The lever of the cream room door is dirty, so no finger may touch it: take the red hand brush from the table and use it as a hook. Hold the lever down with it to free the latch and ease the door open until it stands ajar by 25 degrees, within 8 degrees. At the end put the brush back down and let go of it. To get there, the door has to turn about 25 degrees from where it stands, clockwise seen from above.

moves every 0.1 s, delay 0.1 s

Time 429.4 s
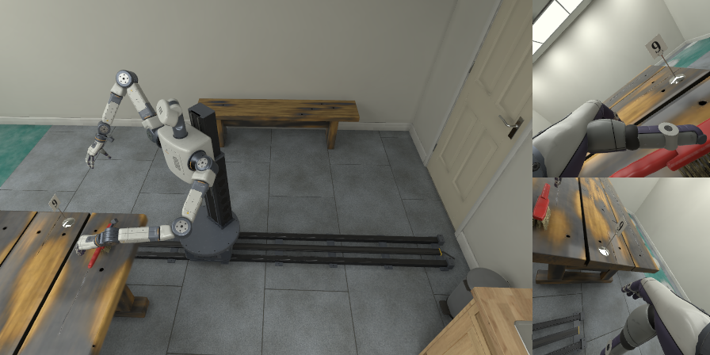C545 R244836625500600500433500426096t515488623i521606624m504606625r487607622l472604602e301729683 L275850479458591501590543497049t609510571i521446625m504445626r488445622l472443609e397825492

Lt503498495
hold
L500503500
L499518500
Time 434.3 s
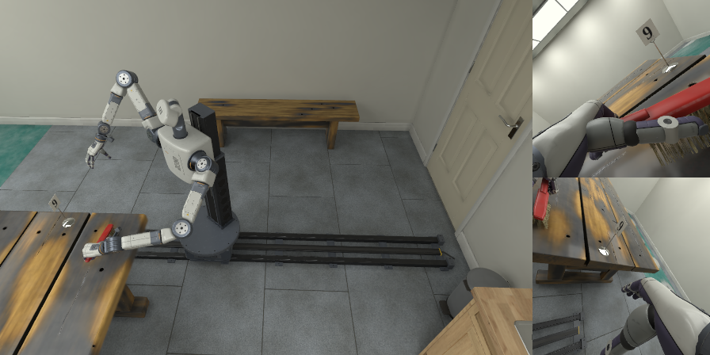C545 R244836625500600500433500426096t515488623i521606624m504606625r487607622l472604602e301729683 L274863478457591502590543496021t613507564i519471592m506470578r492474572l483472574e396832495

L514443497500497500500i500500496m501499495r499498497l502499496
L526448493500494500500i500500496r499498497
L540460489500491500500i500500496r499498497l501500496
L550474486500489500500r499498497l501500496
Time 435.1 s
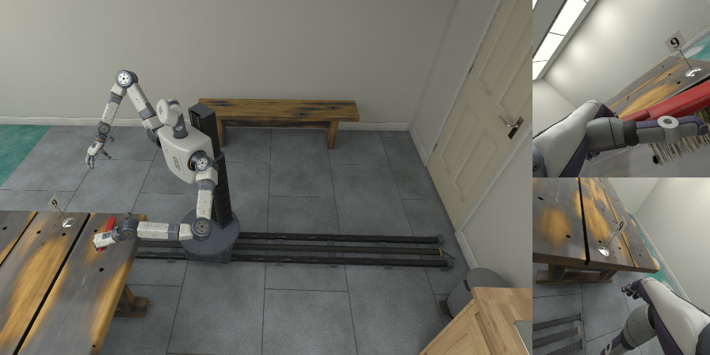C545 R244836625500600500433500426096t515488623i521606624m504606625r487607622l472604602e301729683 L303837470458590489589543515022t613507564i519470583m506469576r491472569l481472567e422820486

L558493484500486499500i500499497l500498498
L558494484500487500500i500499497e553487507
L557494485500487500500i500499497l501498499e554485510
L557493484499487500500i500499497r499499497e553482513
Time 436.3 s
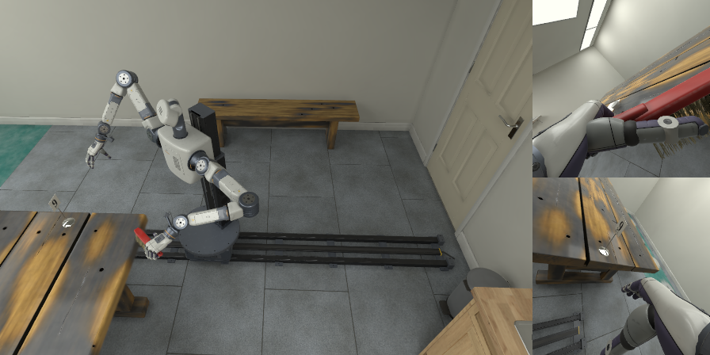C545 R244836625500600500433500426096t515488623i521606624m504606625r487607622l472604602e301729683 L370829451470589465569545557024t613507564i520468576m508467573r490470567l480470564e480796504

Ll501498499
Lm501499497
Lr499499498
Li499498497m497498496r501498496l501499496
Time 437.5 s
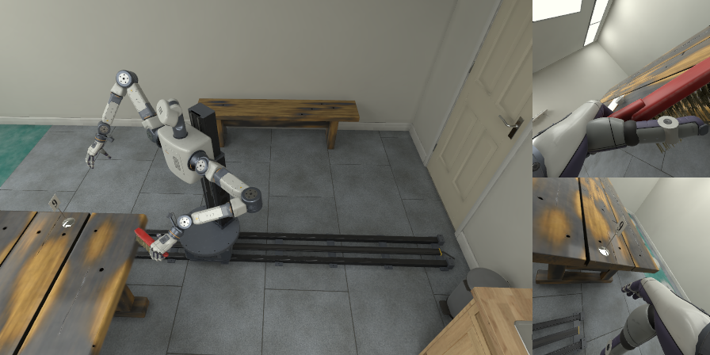C545 R244836625500600500433500426096t515488623i521606624m504606625r487607622l472604602e301729683 L374829450471589465567545559026t613507564i518465573m505465570r492469566l480469562e483792507

hold
B500500501
B499501503
B498503506
L501499501 B497504510
B495505514
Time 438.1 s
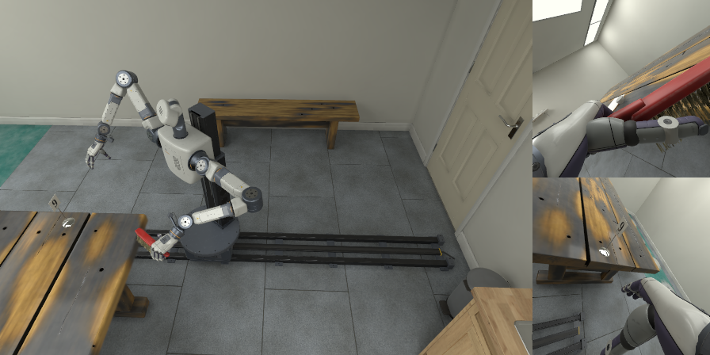C545 R245836624500600500434500425096t515488623i521606624m504606625r487607622l472604602e301729682 L376829450472589465566545560026t613507564i518465573m505465570r492469566l480469562e485792508

B494507517
B493509520
B492511524
B491513528
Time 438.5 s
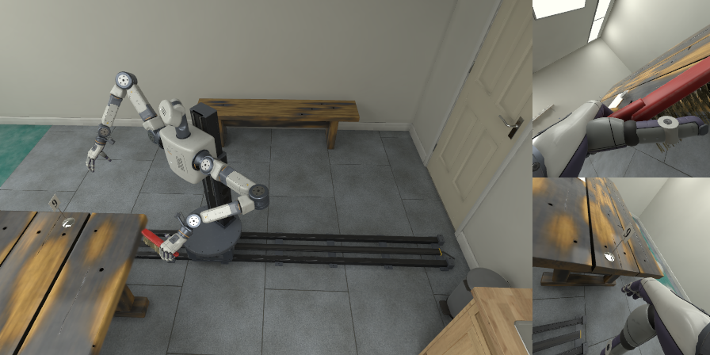C545 R248836617500600500437500422096t515488623i521606624m504606625r487607622l472604602e302729678 L387829450473589463563545563026t613507564i518465573m505465570r492469566l480469562e493792513

B489514531
B488516533
B488520536
B487523539
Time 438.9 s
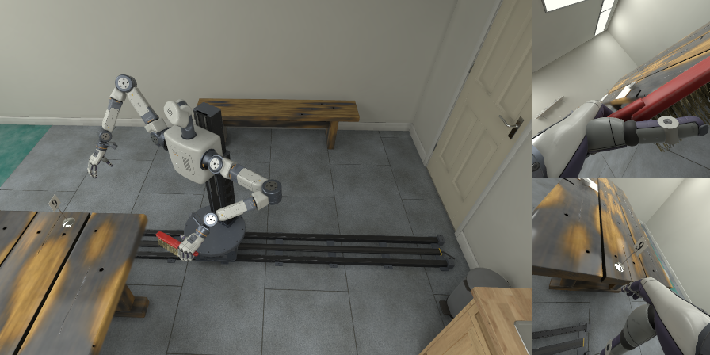C545 R256836604500600500444500417096t515488623i521606624m504606625r487607622l472604602e304729669 L410829449477589461558545568026t613507564i518465573m505465570r492469566l480469562e510792521

B485525543
B484528546
B484532548
B484536550
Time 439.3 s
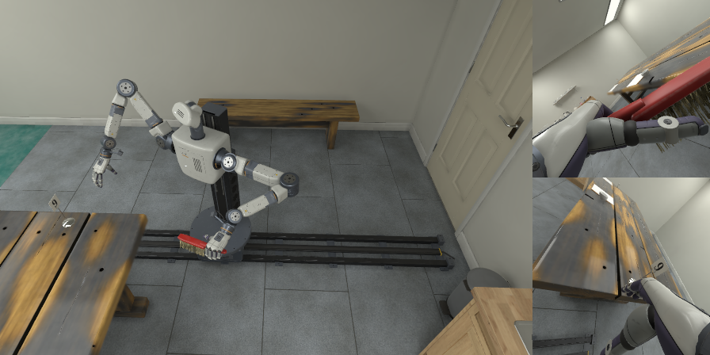C545 R271836585500600500455500411096t515488623i521606624m504606625r487607622l472604602e310729656 L442829451481589458549545575026t613507564i518465573m505465570r492469566l480469562e532792535

B483540553
B483543555
B484547558
B485551560
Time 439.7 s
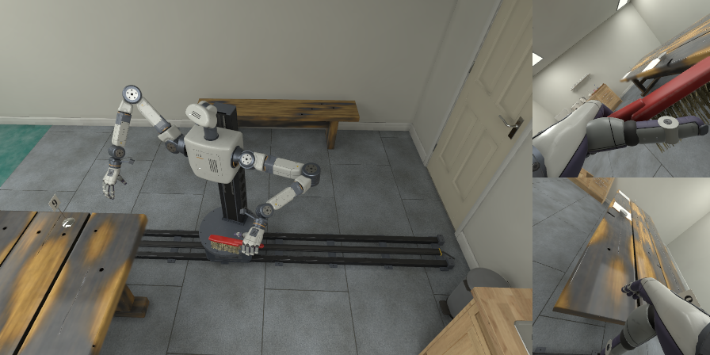C545 R295836563500600500469500405096t515488623i521606624m504606625r487607622l472604602e323729639 L484829456488589456537545581026t613507564i518465573m505465570r492469566l480469562e561792553

B487554562
L500500500 B489559564
B491562565
B493566567
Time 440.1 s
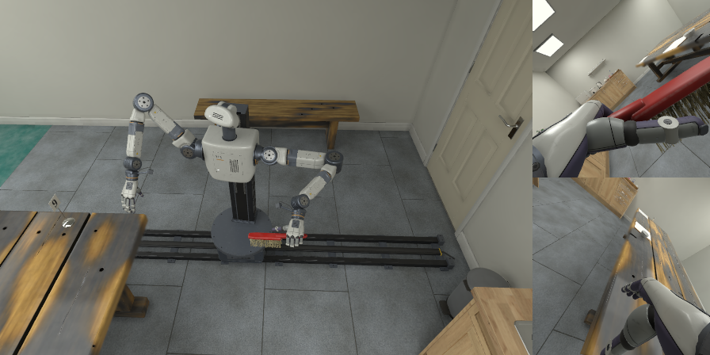C545 R329836538500600500486500401096t515488623i521606624m504606625r487607622l472604602e344729618 L535829467496589455522545587026t613507564i518465573m505465570r492469566l480469562e593792575

B496569569
B499572569
B503573570
B508575571
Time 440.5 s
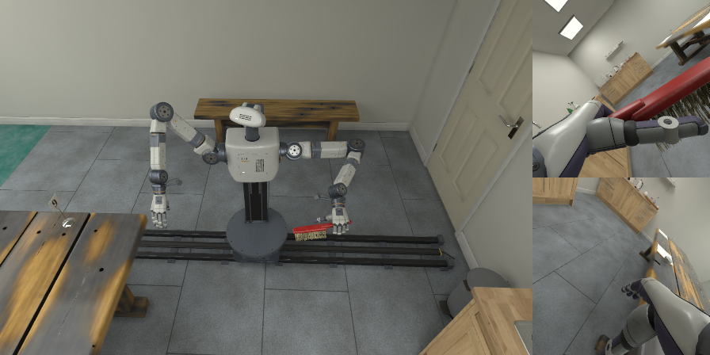C545 R376836514500600500506500400096t515488623i521606624m504606625r487607622l472604602e374729595 L592829484505589455504545589026t613507564i518465573m505465570r492469566l480469562e627792602

B512577572
B515578573
B519578574
B524575573
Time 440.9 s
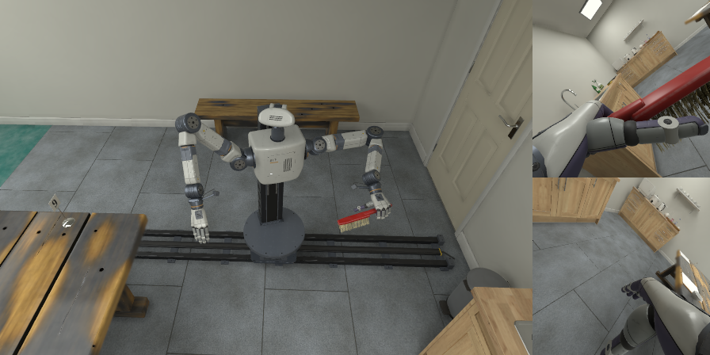C545 R431836492500600500527500404096t515488623i521606624m504606625r487607622l472604602e413729571 L648829508514589457486545588026t613507564i518465573m505465570r492469566l480469562e659792631

B528575573
L499500499501500500500 B531572572
B536570573
B539567573
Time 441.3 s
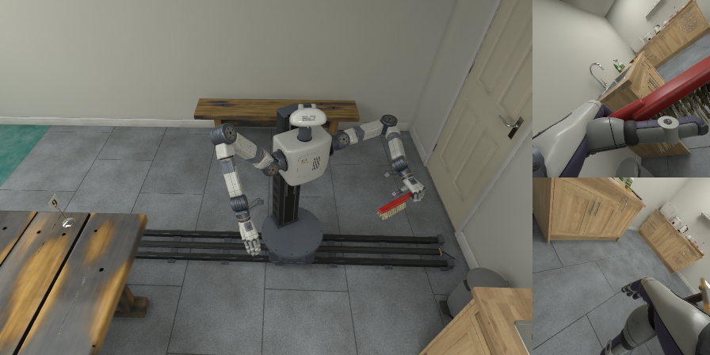C545 R491836476499600500546500411096t515488623i521606624m504606625r487607622l472604602e457729549 L700829537523589461468545583026t613507564i518465573m505465570r492469566l480469562e685792659

B540564571
B543561571
B545555569
B546551569
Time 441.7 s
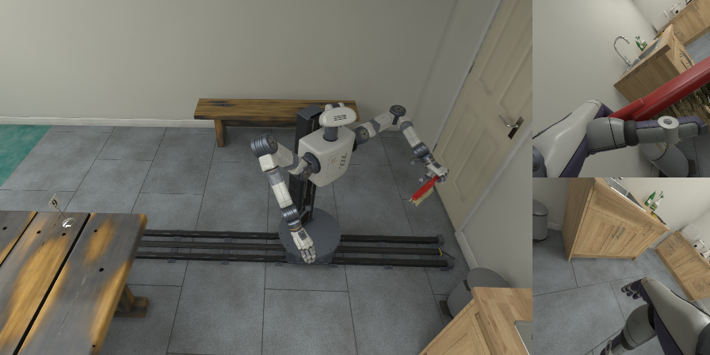C545 R553836466499600500564500423096t515488623i521606624m504606625r487607622l472604602e504729530 L745829569531589467451545575026t613507564i518465573m505465570r492469566l480469562e704792685

B546547567
B546542564
B546538563
B545535563
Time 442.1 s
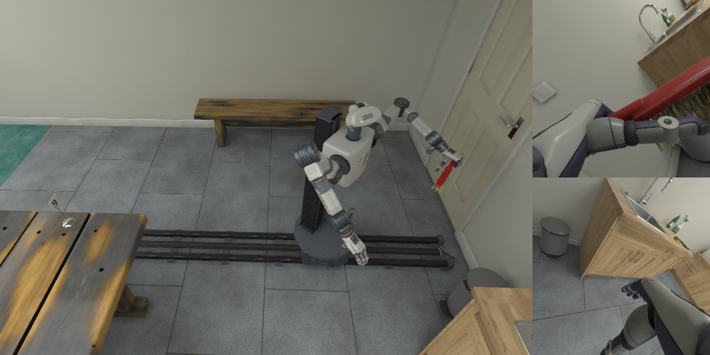C545 R609836462499600500578501437096t515488623i521606624m504606625r487607622l472604602e549729515 L778829600537589474437545564026t613507564i518465573m505465570r492469566l480469562e715792706

B544530560
B542526557
B540523556
B538519554
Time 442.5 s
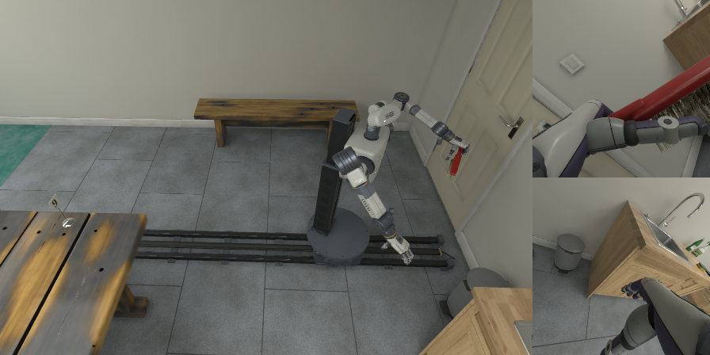C545 R658836463499600500587500452096t515488623i521606624m504606625r487607622l472604602e589729505 L799829629541589481427545552026t613507564i518465573m505465570r492469566l480469562e719792722

B535516551
B533514549
B531511546
B528509542
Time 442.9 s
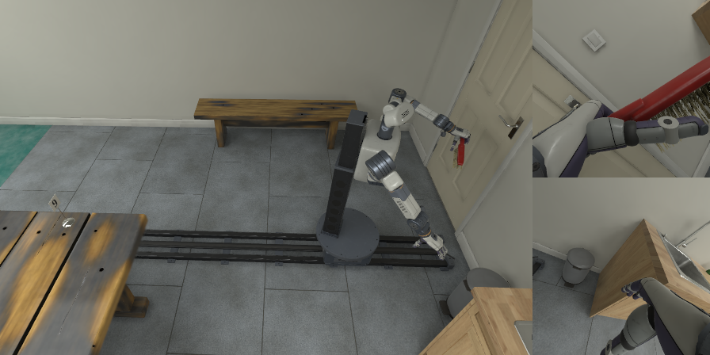C545 R696836468499600500594500465096t515488623i521606624m504606625r487607622l472604602e622729499 L811829653543589487420545540026t613507564i518465573m505465570r492469566l480469562e717792734

B525508539
B523506537
B520504534
B517504531
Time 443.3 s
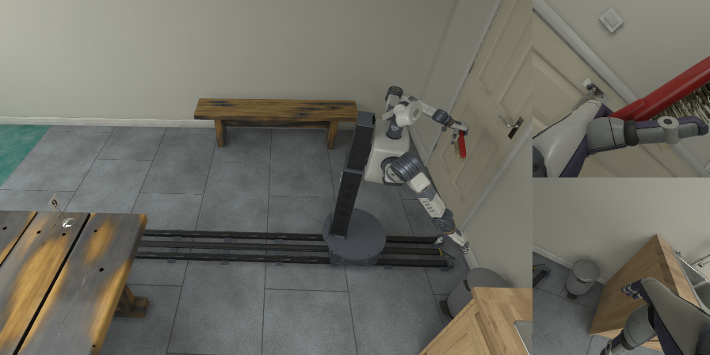C545 R724836474500600500597500477096t515488623i521606624m504606625r487607622l472604602e646729496 L816829672545589492416545531026t613507564i518465573m505465570r492469566l480469562e713792740

B515503527
B514502524
L499499500499500500500 B512501521
B509501517
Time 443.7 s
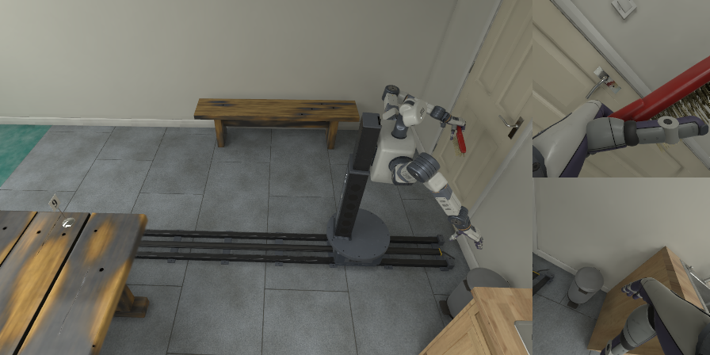C545 R741836480500600500599500485096t515488623i521606624m504606625r487607622l472604602e662729495 L817829684545589496414545524026t613507564i518465573m505465570r492469566l480469562e709792744

B507501514
B505501510
B503500507
hold
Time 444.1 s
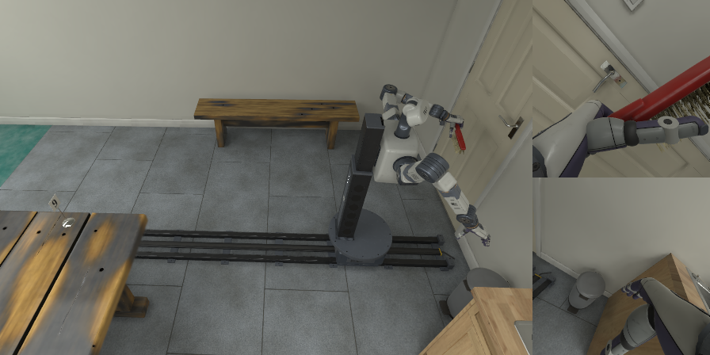C545 R750836483500600500599500489096t515488623i521606624m504606625r487607622l472604602e670729495 L816829690546589498413545520027t613507564i518465573m505465570r492469566l480469562e706792745

hold
hold
L500499500
hold
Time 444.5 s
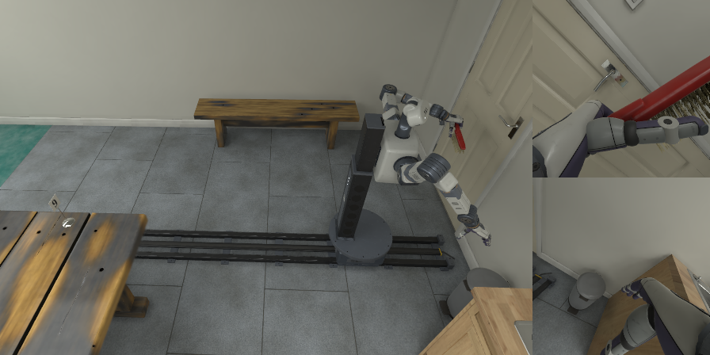C545 R751836483500600500599500489096t515488623i521606624m504606625r487607622l472604602e671729495 L816829691546589498413545519027t613507564i518465573m505465570r492469566l480469562e706792746

hold
hold
L509483509498493500500
L518466518497485499500
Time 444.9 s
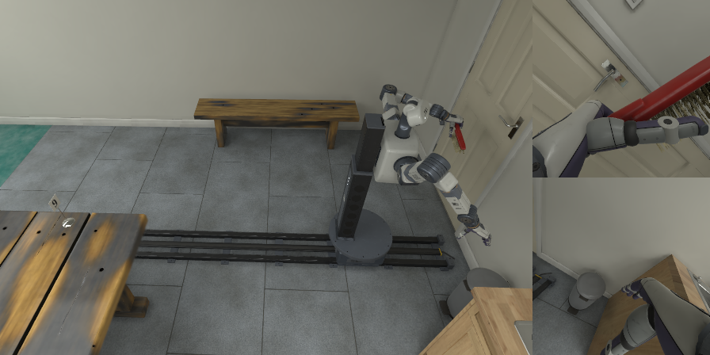C545 R751836483500600500599500489096t515488623i521606624m504606625r487607622l472604602e671729495 L816829691545589498413545519027t613507564i518465573m505465570r492469566l480469562e706792746

L524455524497480499500
L524456524497480500500
L524456524497480500500
L525455525497480499500
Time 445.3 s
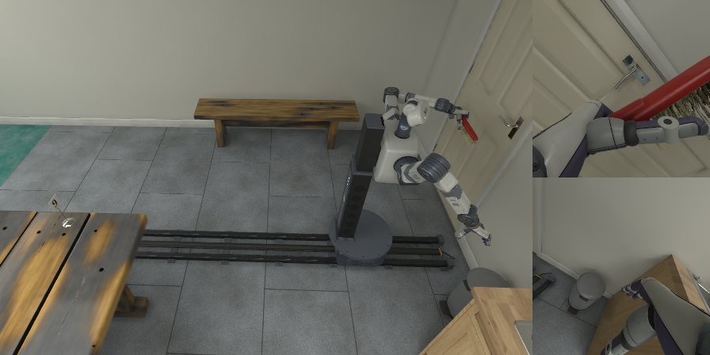C545 R751836483500600500599500489096t515488623i521606624m504606625r487607622l472604602e671729495 L824815699546589505411546499027t613507564i518465573m505465570r492469565l480469562e713797744

L525456524498480499500
L525455524498480499500
L525455523498479499500
L524457522498480499500e544494476
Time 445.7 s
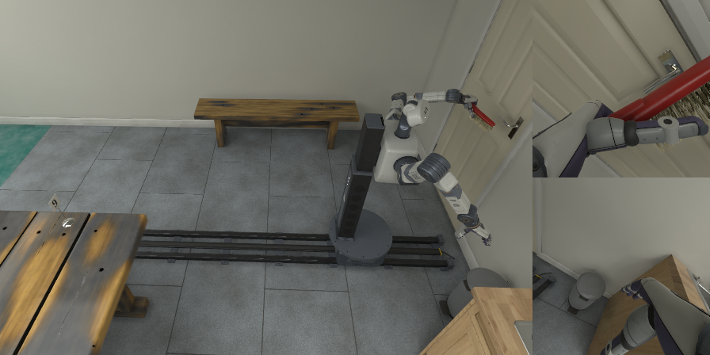C545 R751836483500600500599500489096t515488623i521606624m504606625r487607622l472604602e671729495 L834798709544588514415547474027t613507564i518465573m505465570r492469565l480469562e729803738

L521464517499480499500e542491474
L517472510501480500500e537491474
L512483500502480501500e536491472
L509490494503480502500
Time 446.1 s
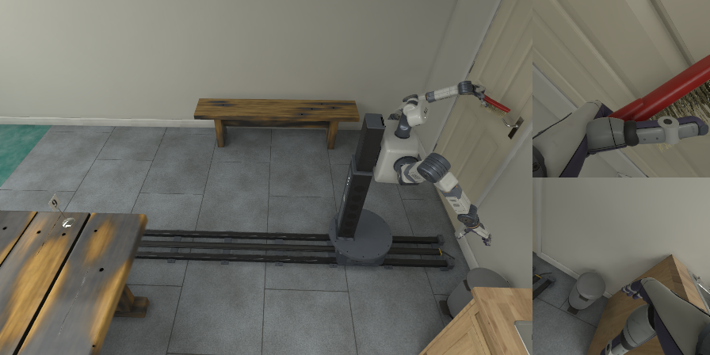C545 R751836483500600500599500489096t515488623i521606624m504606625r487607622l472604602e671729495 L842784716539589524425546452027t613507564i518465573m505465570r492469565l480469562e746801729

L507498491503481503500
L506504491503483503500
L506515494502489502500
L505523497501494501500
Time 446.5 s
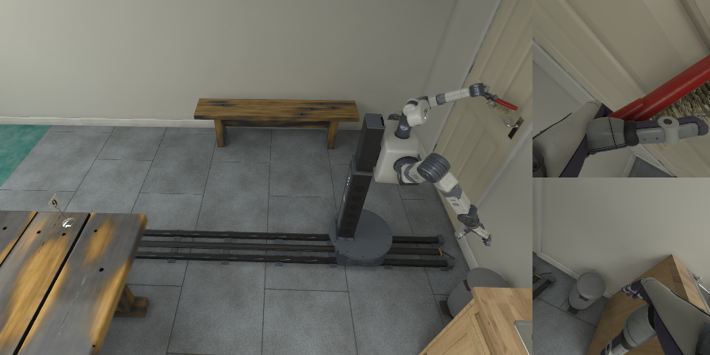C545 R751836483500600500599500489096t515488623i521606624m504606625r487607622l472604602e671729495 L844783714528589536437546437027t613507564i518465573m505465570r492469565l480469562e757798719

L504526500501498502500
L501523502501500503500
L499519503499502506500
L497518505497502508500
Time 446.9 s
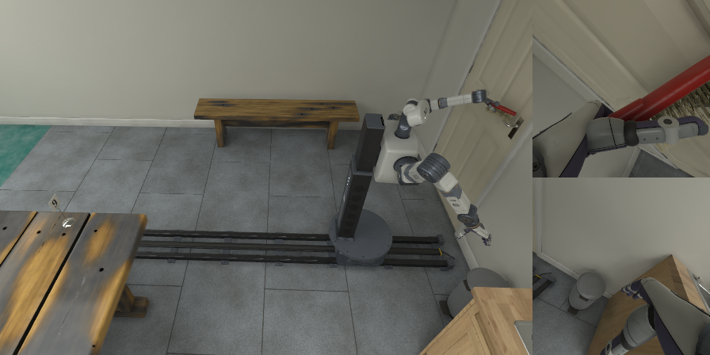C545 R751836483500600500599500489096t515488623i521606624m504606625r487607622l472604602e671729495 L846792714523589540439545435027t613507564i518465573m505465570r492468565l480469562e758801717

L496520506494502509500m499499498
L496524507492503510500r501499498
L497528506490503510500e495504505
L497531504489503509500r501498498e494504506
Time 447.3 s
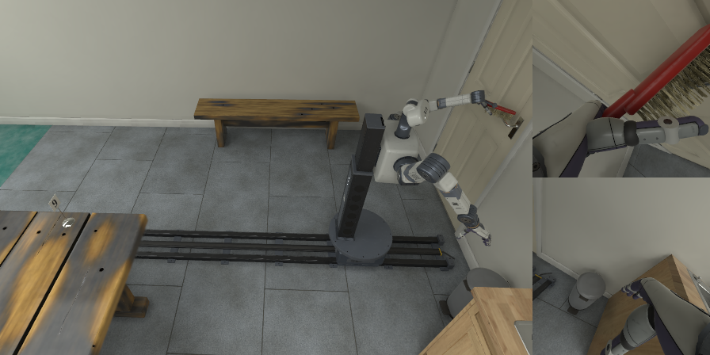C545 R751836483500600500599500489096t515488623i521606624m504606625r487607622l472604602e671729495 L844800716514593533433534434027t613507564i518465572m504464568r492468564l481468562e756803719

L497533501487503508500e493507506
L497534499485504507500r501498498e493512505
L497534497483504506500e493512505
L497534495483504505500
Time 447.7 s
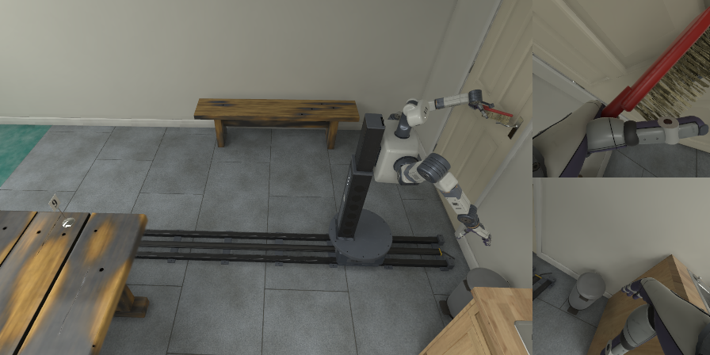C545 R751836483500600500599500489096t515488623i521606624m504606625r487607622l472604602e671729495 L843812716506599515428515432027t613507564i518465572m504464567r493467563l481469562e754806721

L498530493485503504500
L498525492489503504500
L499517493493503503500
L500510494
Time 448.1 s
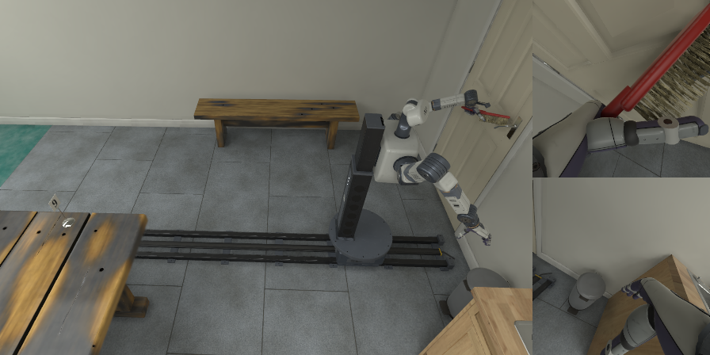C545 R751836483500600500599500490096t515488623i521606624m504606625r487607622l472604602e671729495 L842823714502600493427497432027t613507564i518465572m504464567r493467563l482469563e751811723

L501505495501503502500
hold
hold
hold
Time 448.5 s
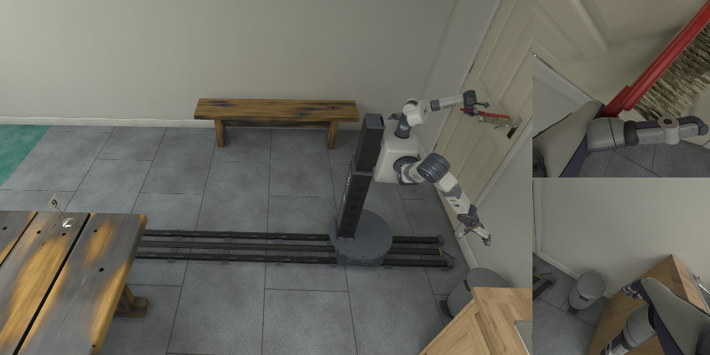C545 R751836483500600500599500489096t515488623i521606624m504606625r487607622l472604602e671729495 L842825713502599487427493432027t613507564i518465572m504464567r493467564l482469563e750812723

L498502497
L496502498504504502500
L493502499504505502500
L491502501503505502500
